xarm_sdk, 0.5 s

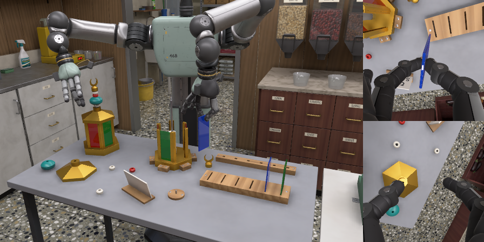R 521 -359 1135, 26 35 -90, 91 22 35, 53, tips 0 -36 145, 23 103 129, 0 35 147, -23 103 129. L 570 105 1106, -16 -3 -99, 60 79 -12, 0, tips 0 9 144, 23 -83 143, 0 -6 146, -23 -81 144. Base. Camera 1613 140 1489, -93 -10 -36, -10 99 -2
right.set_servo_cartesian([521.1, -359.2, 1135.2, 158.9, -15.1, 109.5])
right.set_gripper_position(356)
right.move_thumb(0.0, -36.0, 144.8)
right.move_index(23.0, 102.5, 129.3)
right.move_middle(0.0, 34.6, 146.7)
right.move_ring(-23.0, 102.6, 129.3)
left.set_servo_cartesian([570.0, 104.9, 1106.2, -172.9, -5.9, 142.1])
left.set_gripper_position(0)
left.move_thumb(0.0, 8.6, 144.3)
left.move_index(23.0, -83.2, 142.9)
left.move_middle(0.0, -6.4, 146.5)
left.move_ring(-23.0, -80.7, 143.6)
base.move(0.0, 0.0, 0.0)

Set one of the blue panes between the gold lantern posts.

right.set_servo_cartesian([520.6, -359.2, 1135.0, 158.9, -15.1, 109.5])
right.set_gripper_position(359)
right.move_thumb(0.0, -36.4, 144.8)
right.move_index(23.0, 102.3, 129.4)
right.move_middle(0.0, 34.2, 146.7)
right.move_ring(-23.0, 102.3, 129.4)
left.set_servo_cartesian([476.1, 30.4, 1141.4, -172.9, -5.6, 131.2])
left.move_thumb(0.0, -11.3, 132.7)
left.move_index(23.0, -77.5, 145.0)
left.move_middle(0.0, 25.9, 124.7)
left.move_ring(-23.0, -77.2, 145.6)
base.move(-0.1, 0.0, 0.0)
